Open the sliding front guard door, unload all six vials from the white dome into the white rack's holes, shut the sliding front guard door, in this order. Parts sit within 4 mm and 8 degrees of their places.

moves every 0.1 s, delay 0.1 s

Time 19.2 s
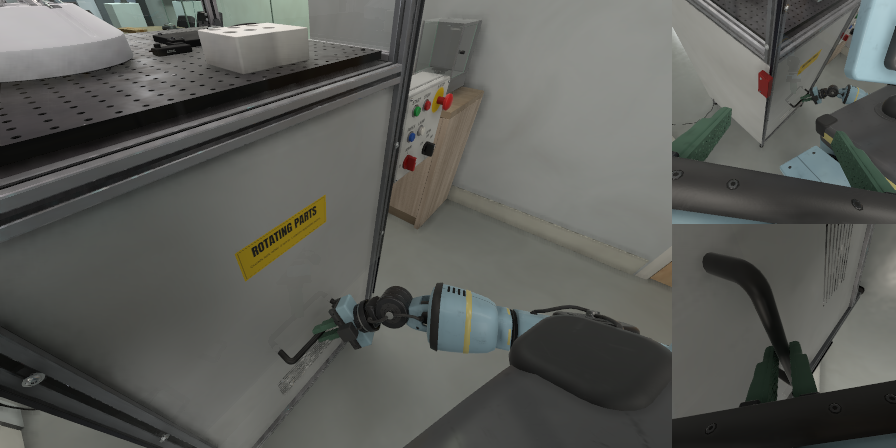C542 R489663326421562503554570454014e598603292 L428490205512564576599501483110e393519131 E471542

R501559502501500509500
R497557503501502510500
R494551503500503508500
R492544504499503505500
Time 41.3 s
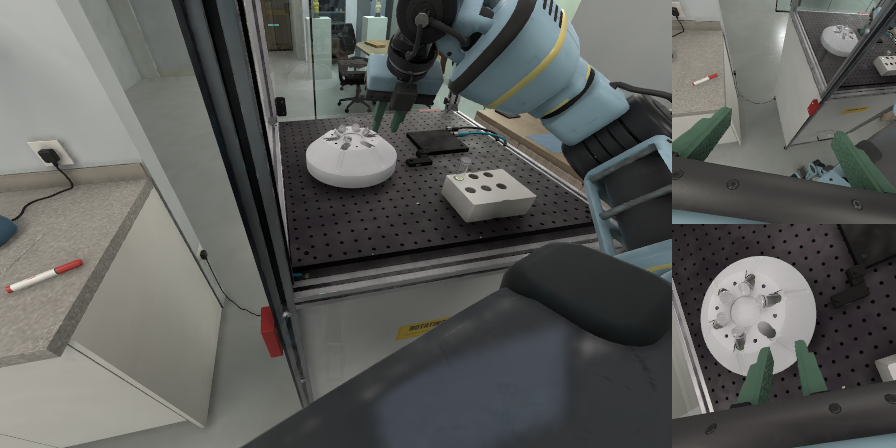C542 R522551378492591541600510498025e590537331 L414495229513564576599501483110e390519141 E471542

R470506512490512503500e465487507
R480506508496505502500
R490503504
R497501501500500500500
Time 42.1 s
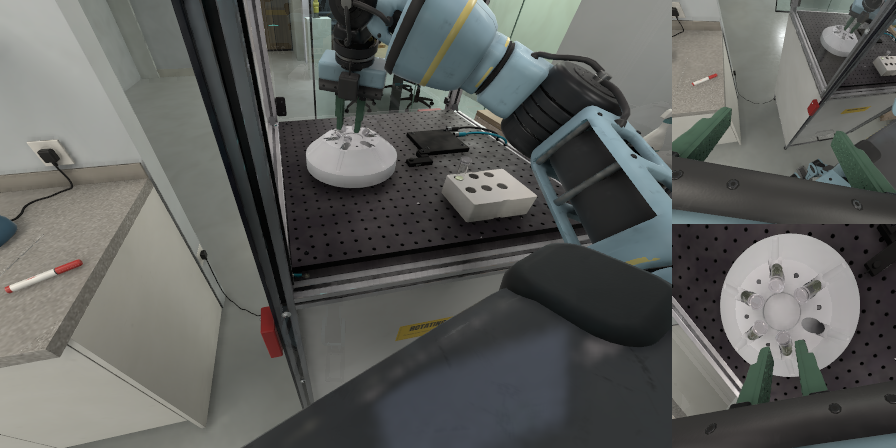C542 R507554383496597525597510477025e572532336 L414495229513564576599501483110e390519141 E471542

R500514504
R499514504
R499512503
R499509502
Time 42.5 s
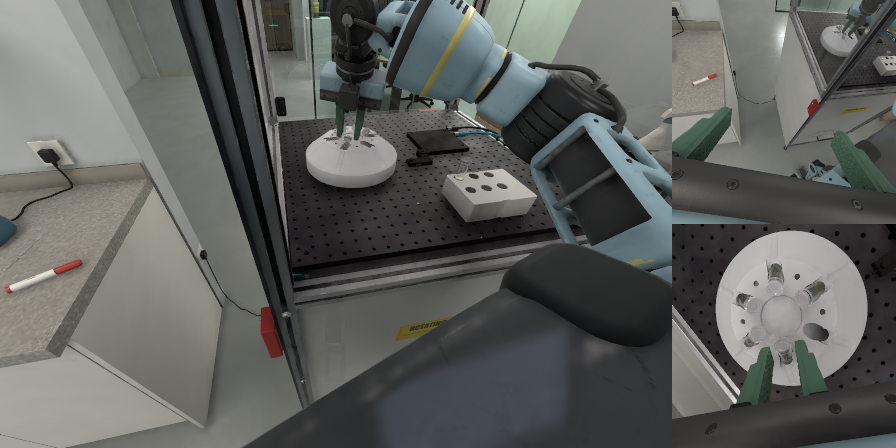C542 R507559384495596526597511477025e573534336 L414495229513564576599501483110e390519141 E471542

R500505501
hold
hold
R500500500500500501488
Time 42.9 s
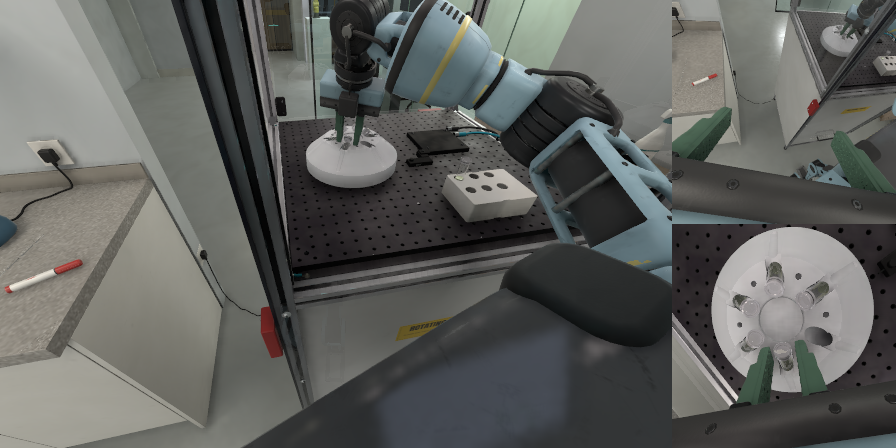C542 R507562385495596526597511477025e573535336 L414495229513564576599501483110e390519141 E471542

hold
R500500500500500500500
hold
R500500500500500500494
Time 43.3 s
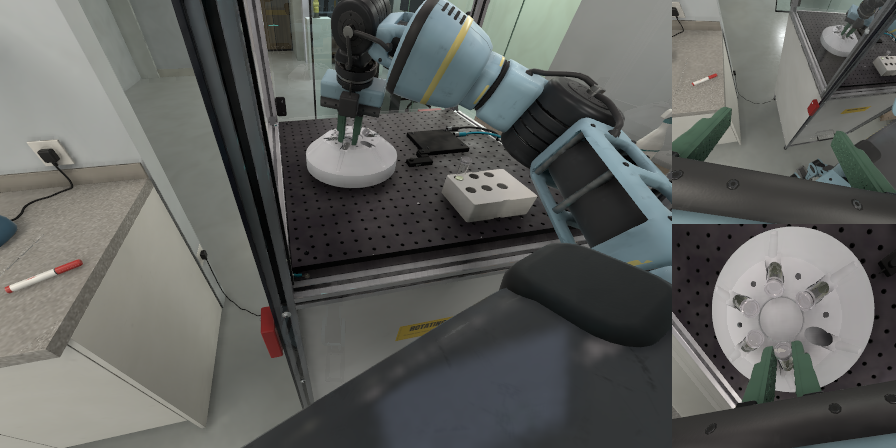C542 R507562385494596526597512477018e574536336 L414495229513564576599501483110e390519141 E471542

hold
hold
R501497503
R502493506
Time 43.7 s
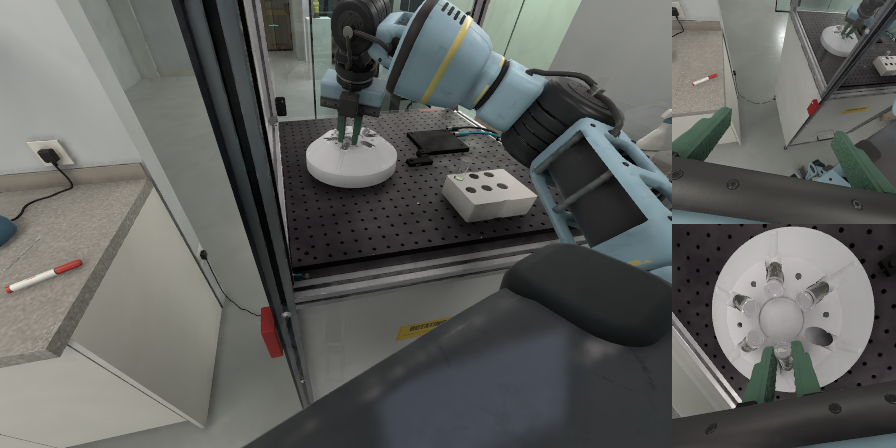C542 R507562385494596526597512477018e574536336 L414495229513564576599501483110e390519141 E471542

R503488511
R505485515
R507480520
R508475522
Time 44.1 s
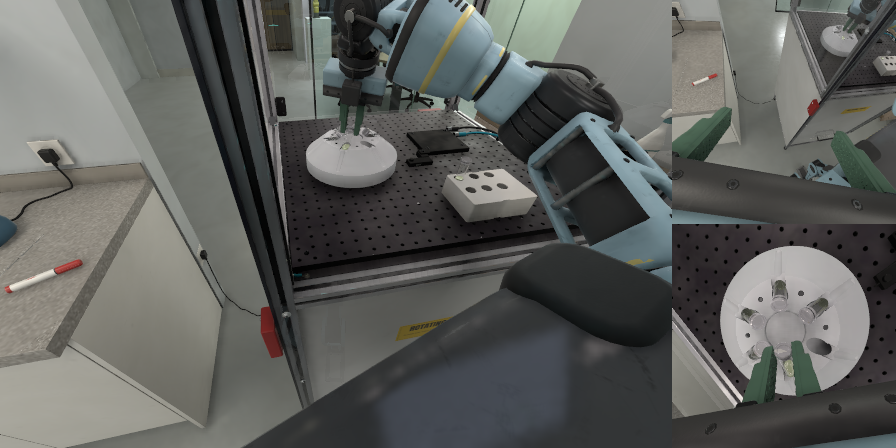C542 R509557390494596526597512477018e572533336 L414495229513564576599501483110e390519141 E471542

R508472517501499499500
R509471508503498499500
R513473499506495498500
R519478491509491497500
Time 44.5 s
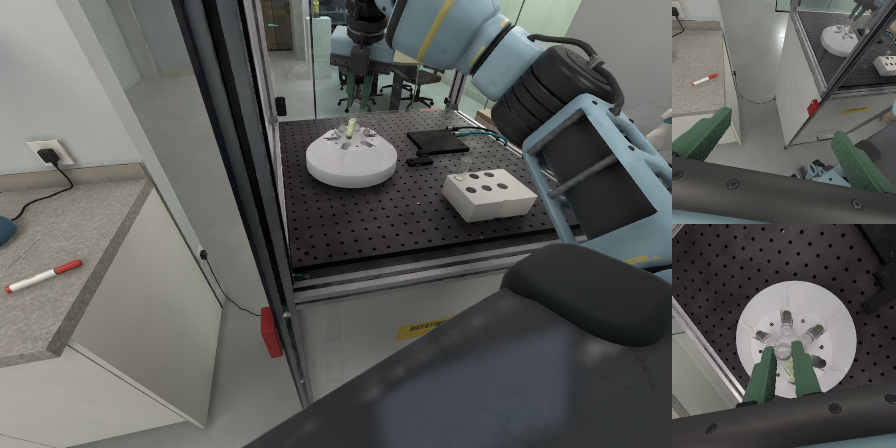C542 R512546396494596527597512479018e567527335 L414495229513564576599501483110e390519141 E471542

R526484485512485497500
R532490481515482497500
R536493477517480498500
R540495473519478500500
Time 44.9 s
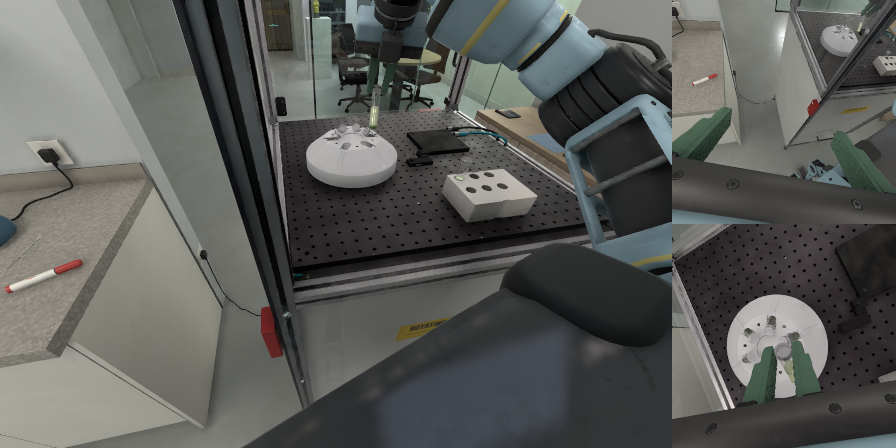C542 R523538391492590544600509500018e584528332 L414495229513564576599501483110e390519141 E471542

R544495471520477502500
R547496470519477503500
R548497471519477504500
R548498472518478506500
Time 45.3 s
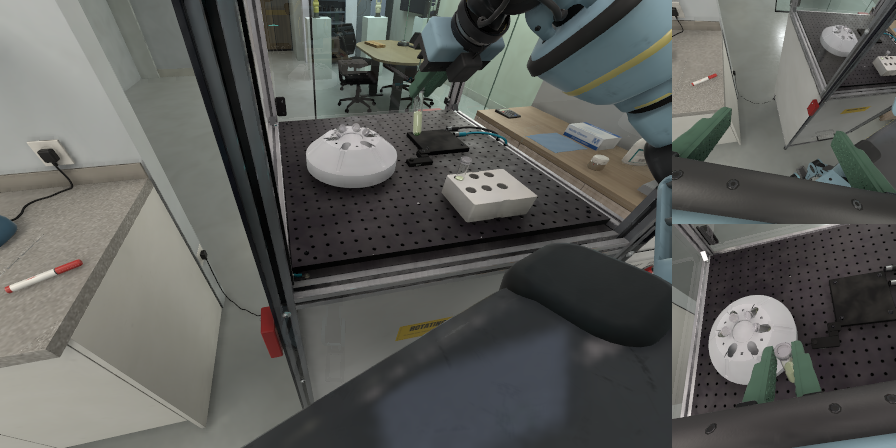C542 R542536378473573563594505535018e615537315 L414495229513564576599501483110e390519141 E471542

R547500474516480507500
R544502477513483507500e535524430
R538504483509488506500e521520445
R527505490504493504500e511513465
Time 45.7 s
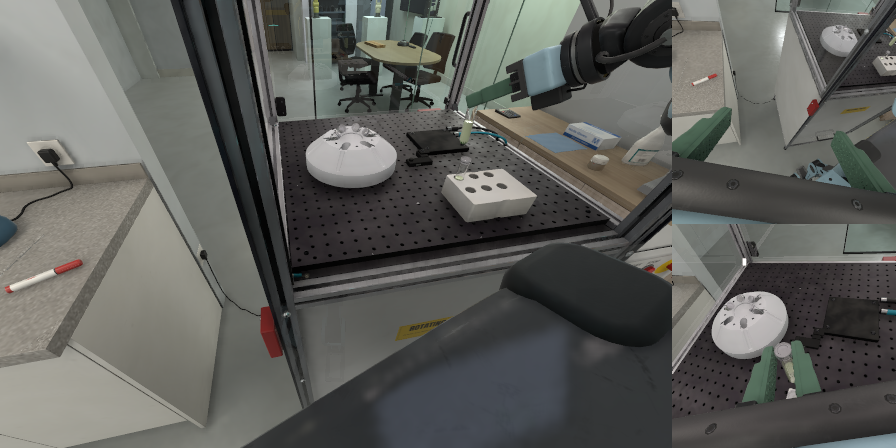C542 R562536367449553567579499561018e636548284 L414495229513564576599501483110e390519141 E471542

R516506495501497501500e505506481
Re502504493
hold
hold
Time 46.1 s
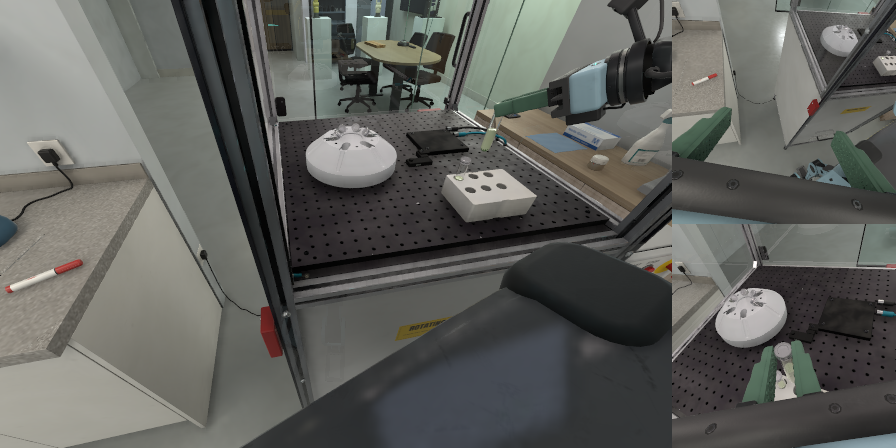C542 R570538364442548566575499566018e639552274 L414496230513564576599501483110e390520141 E471542

hold
hold
R501505500
R501511499500500501500
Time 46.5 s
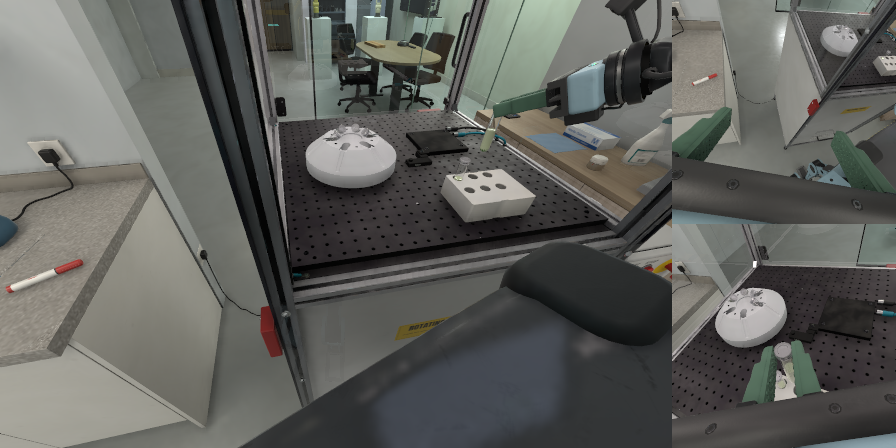C542 R570538364443549566575499566018e639552275 L414496230513564576599501483110e389520141 E471542

R501520499
R501527500
R501525500
R500519499
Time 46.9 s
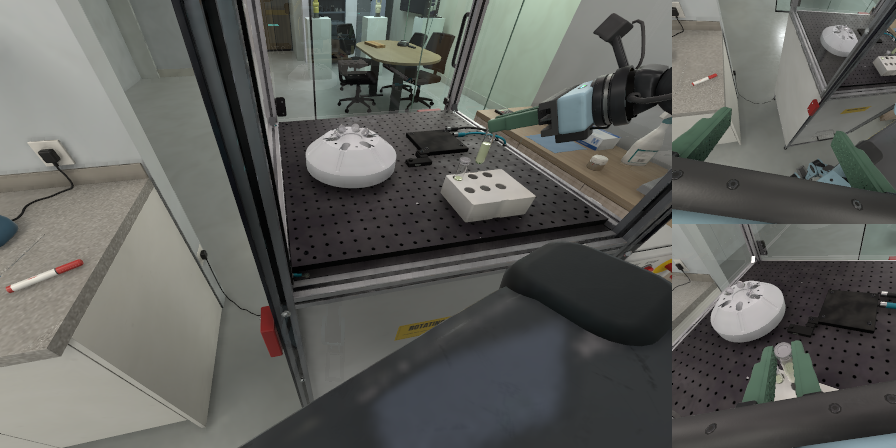C542 R570546364442548566575500566018e640553270 L414496230513564576599501483110e389520141 E471542

R500515499
R500514500
R500516500e500506496
R500518500
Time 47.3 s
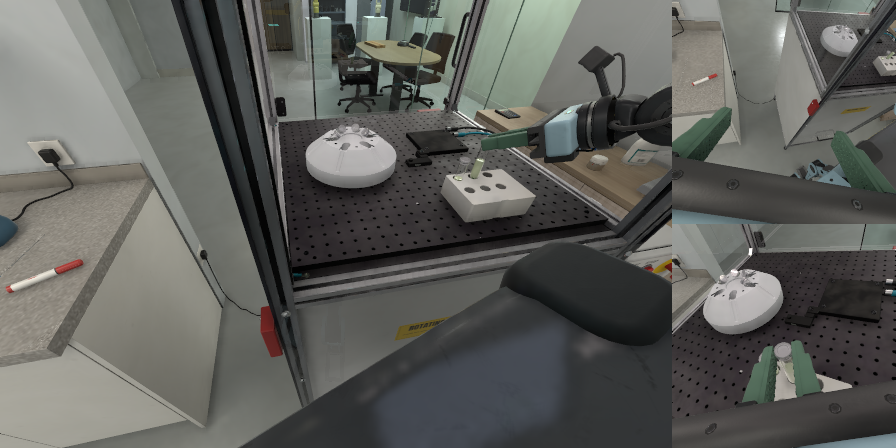C542 R570555364442548566575500566018e640554266 L414496230513564576599501483110e390520141 E471542

R500516500
R500512499
R500508499
R500505500
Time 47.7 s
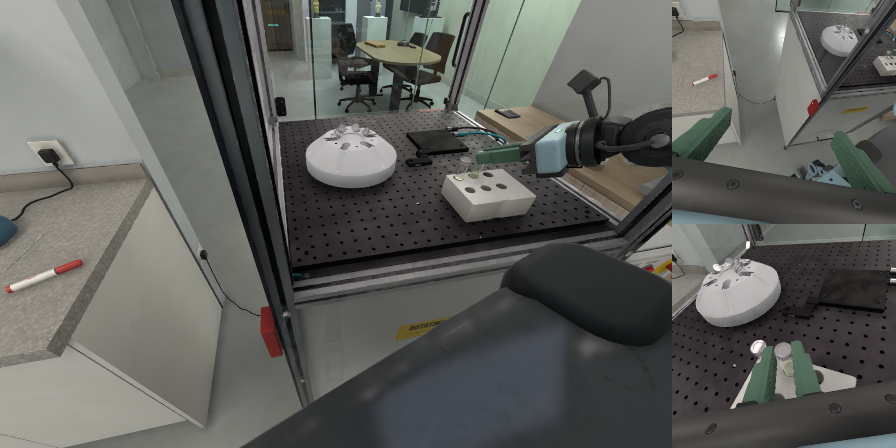C542 R570561364442548566575500566018e641555264 L414495230513564576599501483110e390520141 E471542

hold
hold
R500500500
hold
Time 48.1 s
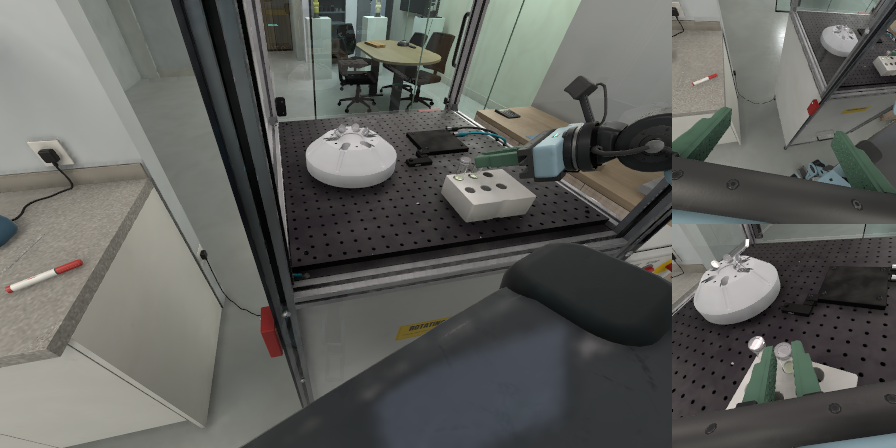C542 R570562364442548566575500566018e641555264 L414495230513564576599501483110e390520141 E471542

R500500500500500500510
R500500500500500500507
hold
hold
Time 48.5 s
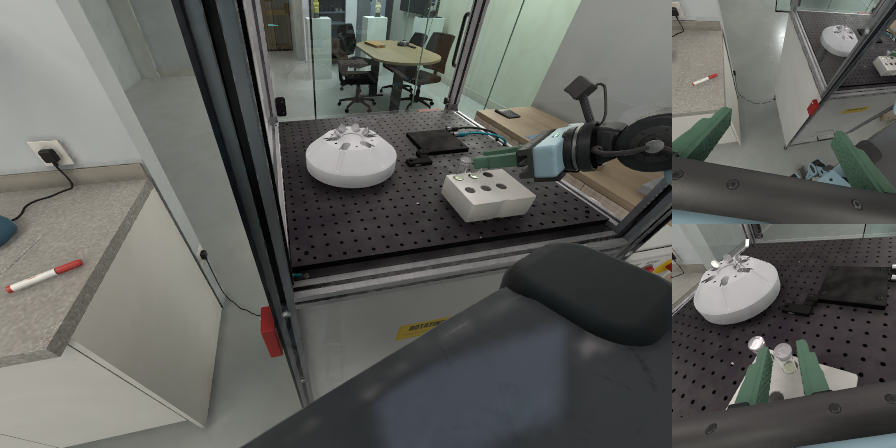C542 R570562364442548566575500566025e641555264 L414495230513564576599501483110e390520141 E471542

hold
hold
R500499500
R501493499
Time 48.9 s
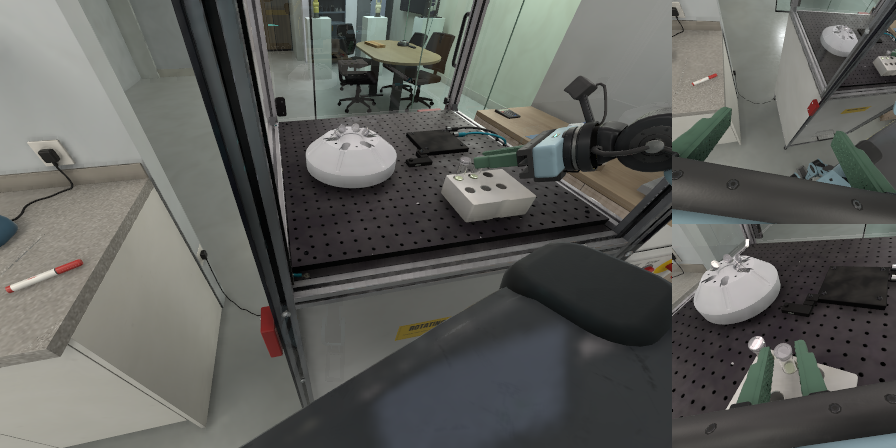C542 R570562364442548566575500566025e641555264 L414495230513564576599501483110e390520141 E471542

R501487499
R499481500
R495479502499499499500
R486486508496495496500
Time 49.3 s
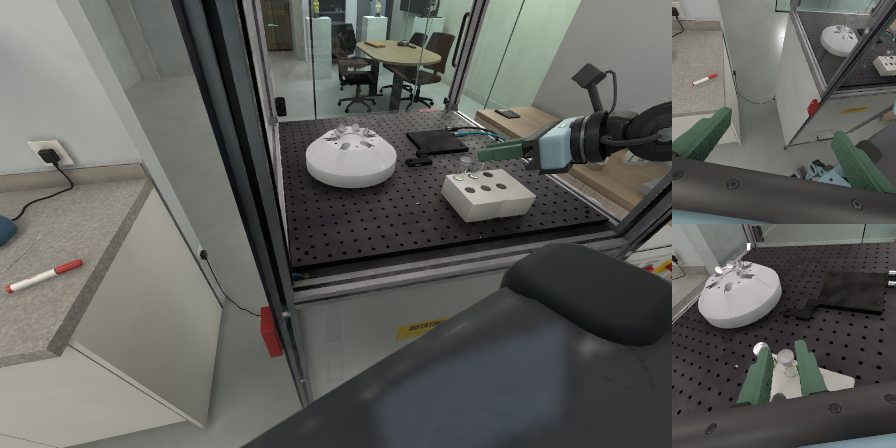C542 R570556364442548566575500566025e641554266 L414495230513564576599501483110e390520141 E471542

R477494515493491492500
R469498521490485486500
R465499523488480481500
R461498524489478478500
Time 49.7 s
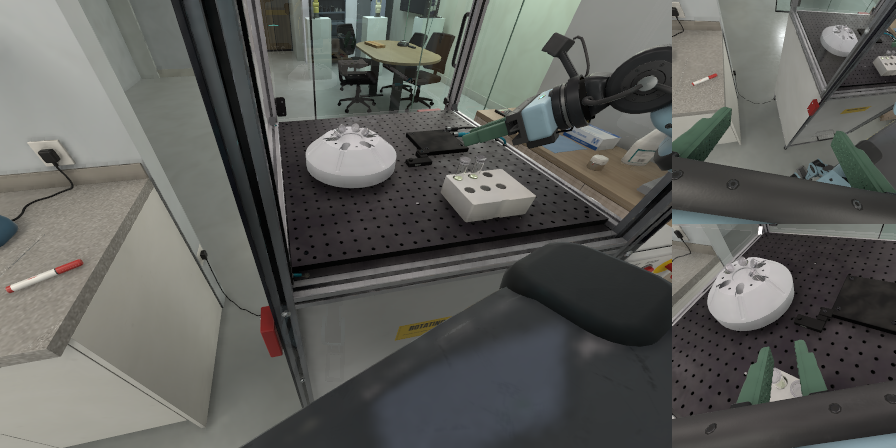C542 R561552369441561553565498576025e636548284 L414495230513564576599501483110e389520141 E471542

R460498525490478477500
R461499524492478476500e441476565
R460499524495477475500
R461500524498478474500
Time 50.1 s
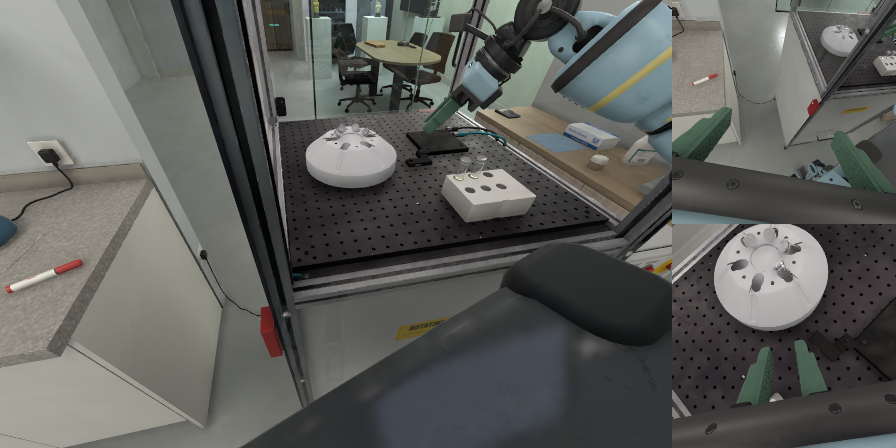C542 R544552380453586522535495594025e615539316 L414496230513564576599501483110e390520141 E471542

R462504523499479475500
R465505522501482479500
R471506519503486484500
R479506515503492490500
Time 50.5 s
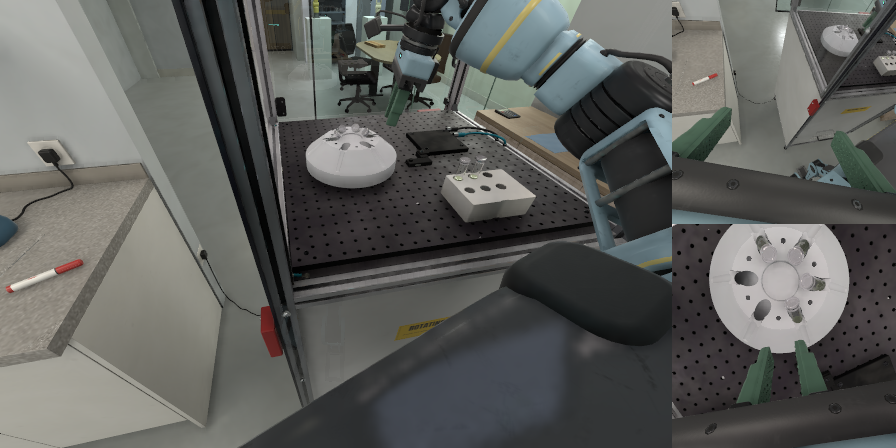C542 R528553390481598509501491600025e585530332 L414496230513564576599501483110e390520141 E471542

R487505510502497495500
R494503505
R499501502
hold
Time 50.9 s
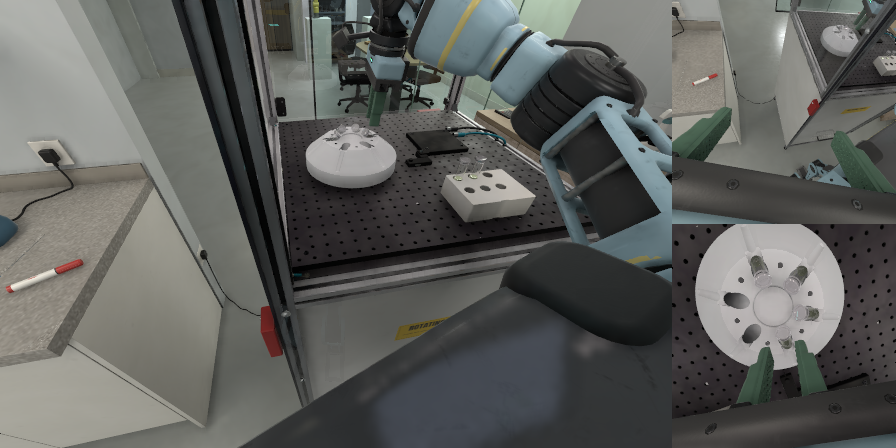C542 R521555395490599510492489599025e573528335 L414496230513564576599501483110e389520141 E471542

hold
R499503501
R498507501
R497511501500499499500
R497512501
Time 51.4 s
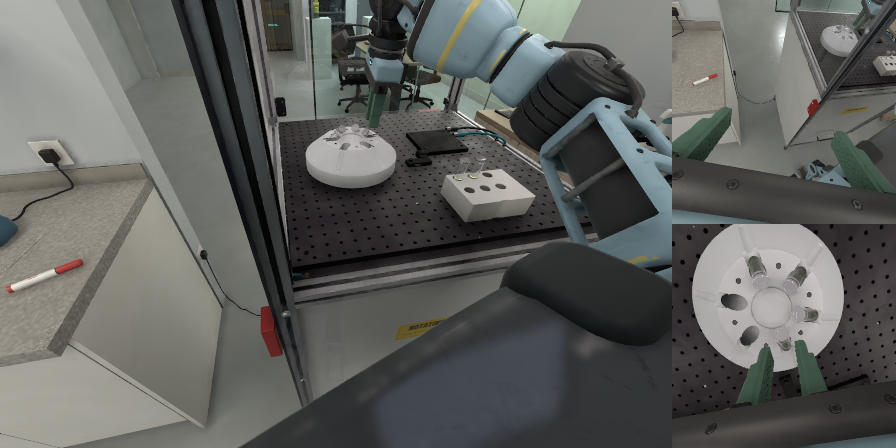C542 R520556395490599510492489599025e573529335 L414496230513564576599501483110e389520141 E471542

R497511501
R498509501
R498506500
R498505500
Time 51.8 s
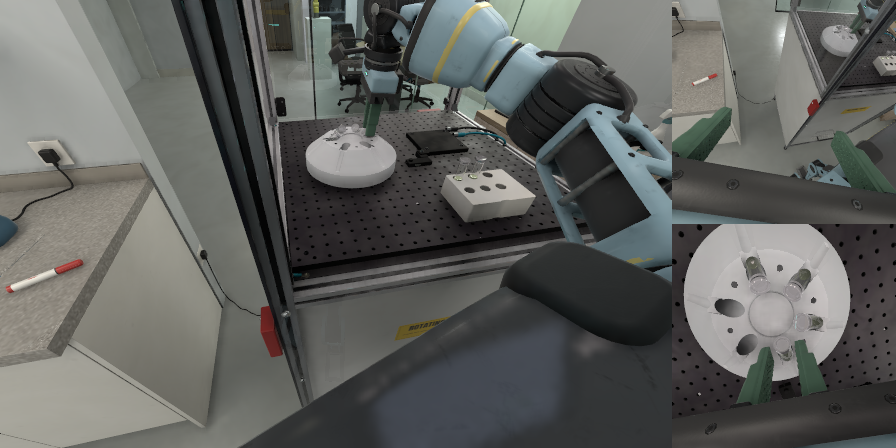C542 R519561395491599510491489599025e573531335 L414496230513564576599501483110e389520141 E471542

hold
hold
R500500500500500500488
hold
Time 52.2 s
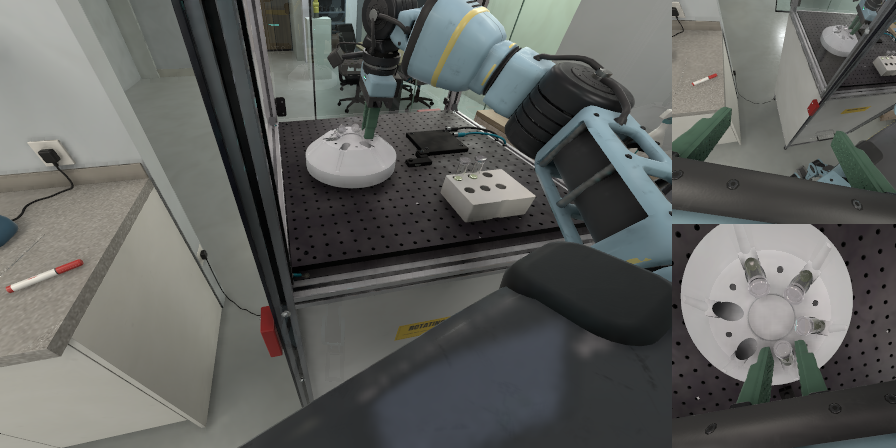C542 R519562395491599510491489599025e573531336 L414496230513564576599501483110e389520141 E471542

hold
hold
hold
R500500500500500500494
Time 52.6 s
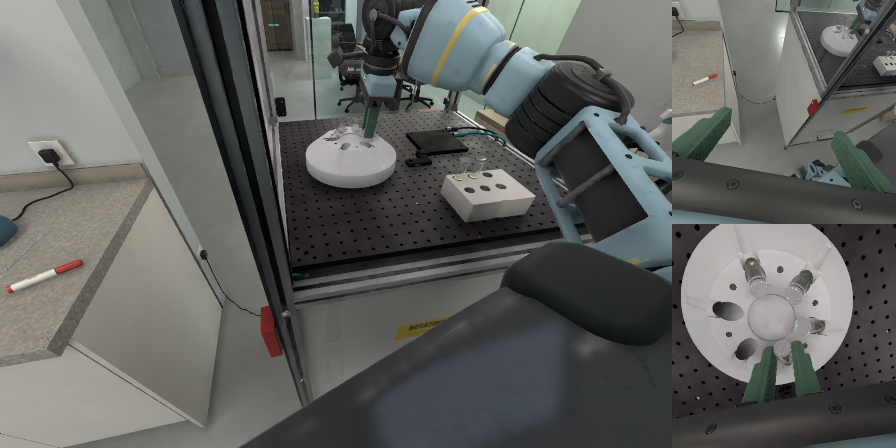C542 R519562395491599510491489599018e573531336 L414496230513564576599501483110e389520141 E471542

hold
hold
R497497500
R494494499
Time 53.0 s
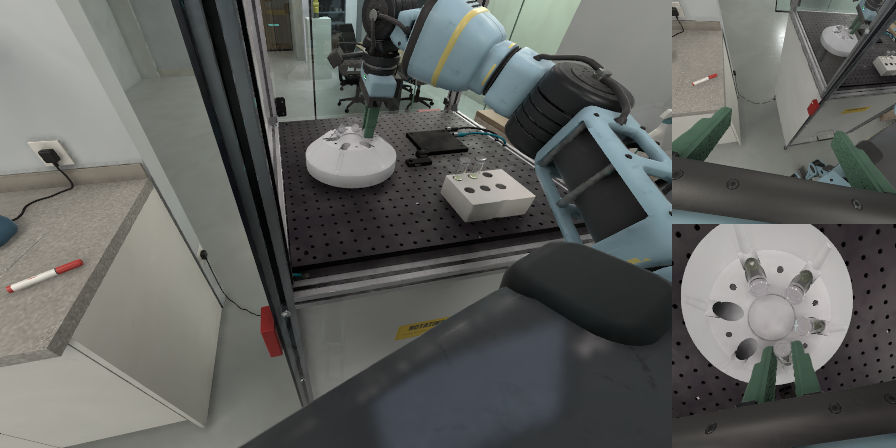C542 R519562395491599510491489599018e573531336 L414496230513564576599501483110e389520141 E471542

R490489498
R486486497
R480481496
R477476496
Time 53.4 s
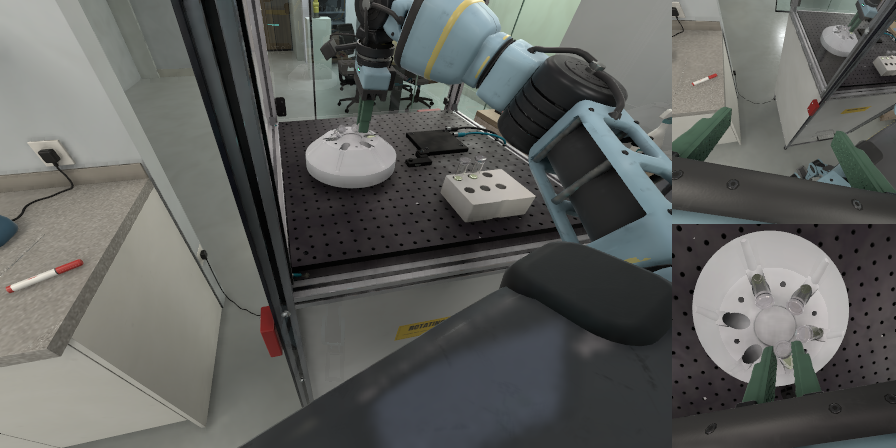C542 R513557394491599510491489599018e567528336 L414496230513564576599501483110e389520141 E471542

R482475496
R491475496500501501500
R504474496500504504500
R517474495499507507500
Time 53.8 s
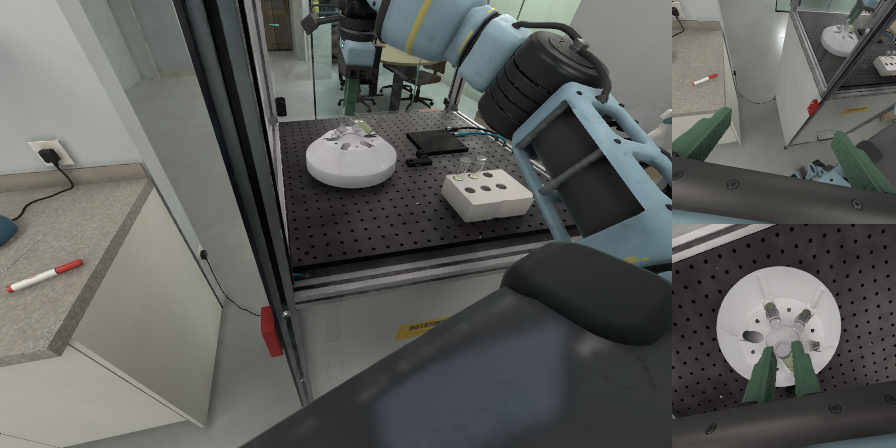C542 R507548393490599510492489599018e561523335 L414496230513564576599501483110e390520141 E471542

R532481493499512511500
R542489490499516515500e561508492
R550493487499519518500
R553495485500520519500
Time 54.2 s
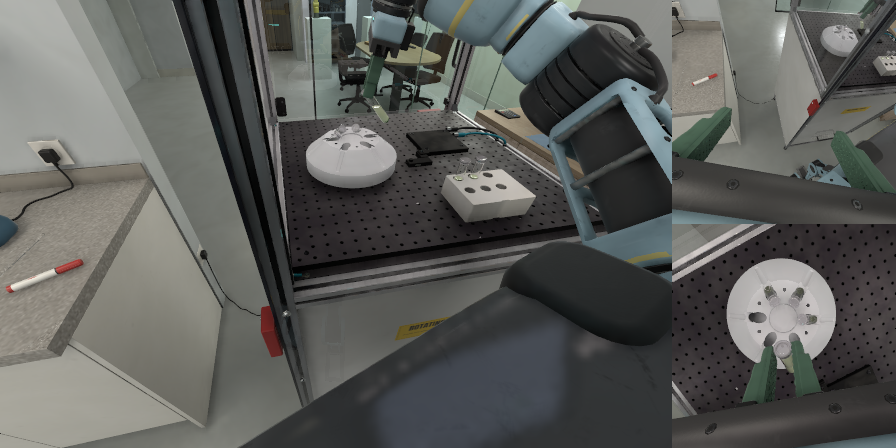C542 R519539390477596512510490599018e577523333 L414496230513564576599501483110e390520141 E471542

R554496483502520518500
R553497481503520518500
R552497480505519517500
R553498478506519517500
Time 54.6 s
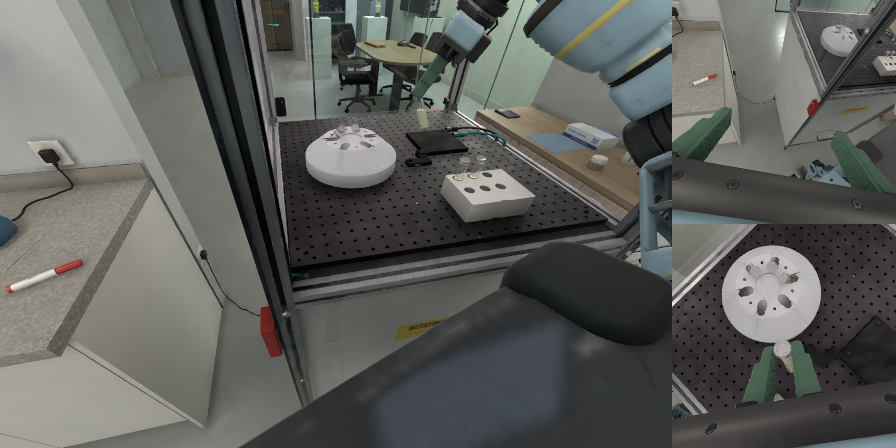C542 R542537382457586526542494591018e608533320 L414496230513564576599501483110e389520141 E471542

R553499476507519516500
R551499476508519515500
R545502477508516512500e533525445
R538505480507511509500
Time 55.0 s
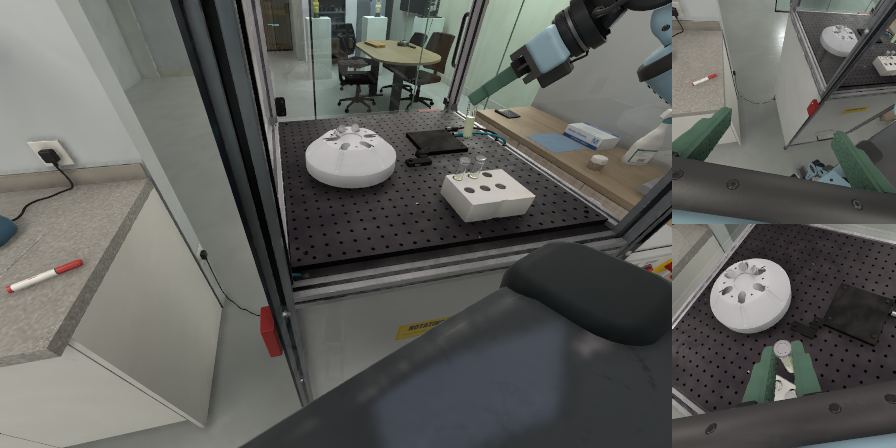C542 R568537371448568551570499572018e634547290 L414496230513564576599501483110e389520141 E471542

R527506486504506505500
R518505491
R508503496500501500500
hold
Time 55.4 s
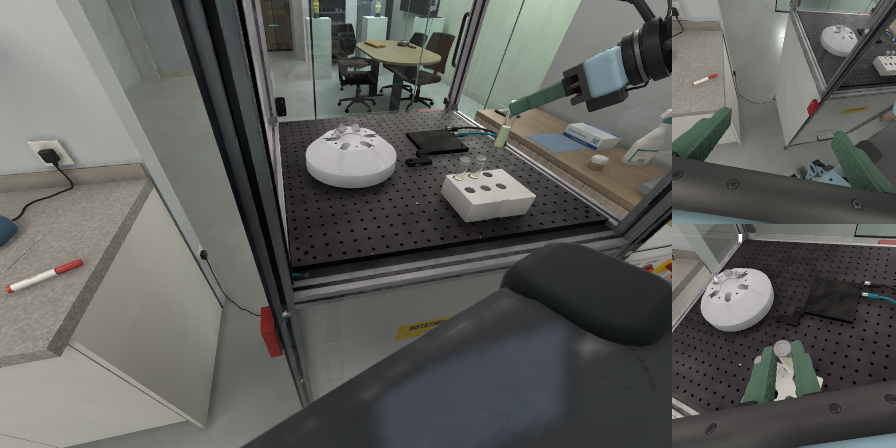C542 R578539365449562559575500566018e637551280 L414495229513564576599501483110e390520141 E471542

hold
R500506501499500500500
R500512501
R500521500
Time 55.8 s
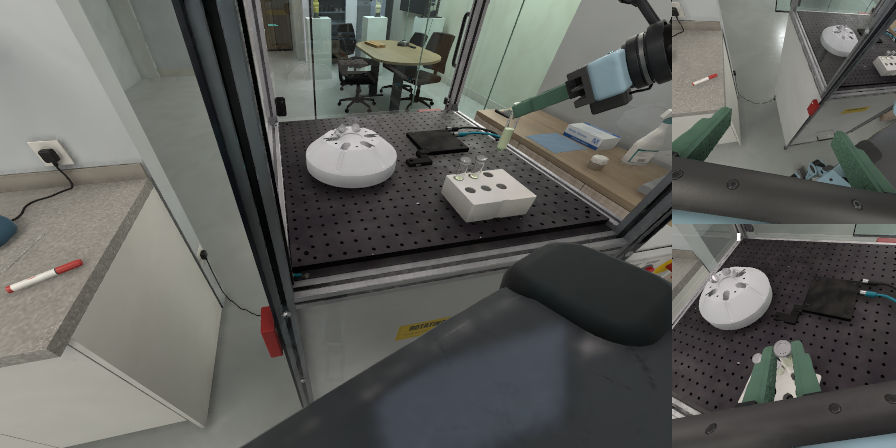C542 R579540365449562559576500565018e638552280 L414495230513564576599501483110e390520141 E471542

R500527500
R500524500
R500519499
R500515499e501506494
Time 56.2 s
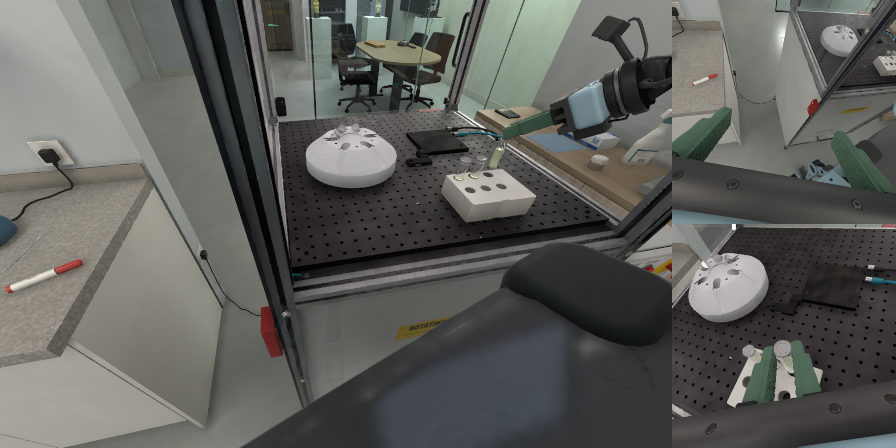C542 R578549365449562559576500565018e639553274 L414495230513564576599501483110e390520141 E471542

R500513500
R500516500
R500519500
R501516499
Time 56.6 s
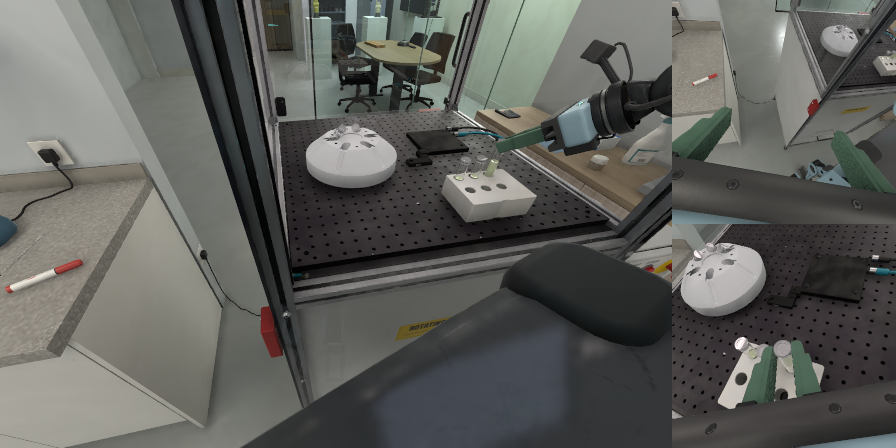C542 R578556365449563559576500565018e640555272 L414495229513564576599501483110e390519141 E471542

R500512499
R500508500
R500505500
R500502500
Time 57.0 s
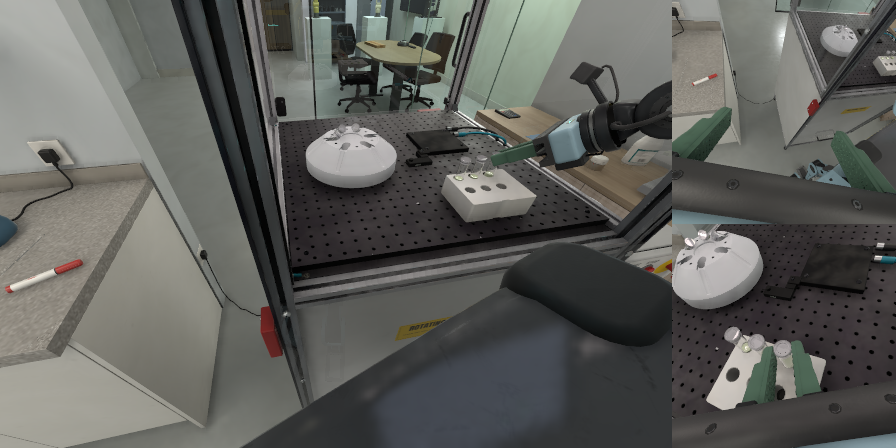C542 R578562365449563559576500565018e640555269 L414495229513564576599501483110e390519141 E471542

hold
hold
R500500500500500500510
R500500500500500500507
